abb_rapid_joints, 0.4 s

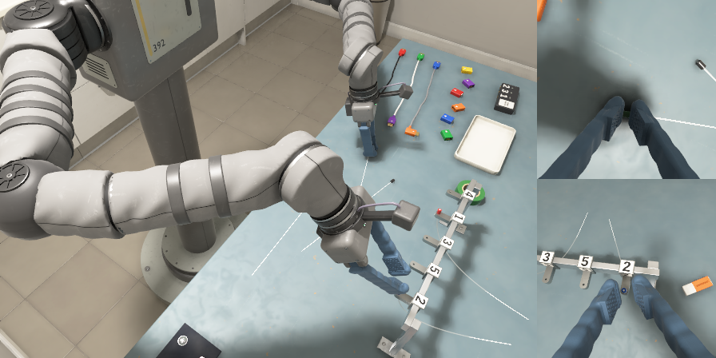R joints 88 45 -84 88 88 -70 -128, 741 -234 197, 62 17 -76, 26 -97 0, 14. L joints 64 40 -75 108 88 -104 -67, 559 172 16, 30 1 -95, 27 -96 8, 7. Camera 718 -556 750, -34 53 -78, 84 55 0
T_ROB_R: MoveAbsJ [88.3,44.8,-84.1,87.5,87.6,-69.6,-128.4], vmax, fine, tool0;
T_ROB_R: g_MoveTo 14.0;
T_ROB_L: MoveAbsJ [64.3,40.5,-75.2,107.5,87.6,-104.0,-67.0], vmax, fine, tool0;
T_ROB_L: g_MoveTo 7.2;

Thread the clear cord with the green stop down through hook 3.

T_ROB_R: MoveAbsJ [88.2,44.8,-84.1,87.5,87.6,-69.6,-128.4], vmax, fine, tool0;
T_ROB_L: MoveAbsJ [64.1,40.6,-75.2,107.4,87.3,-103.8,-67.3], vmax, fine, tool0;
T_ROB_L: g_MoveTo 12.1;
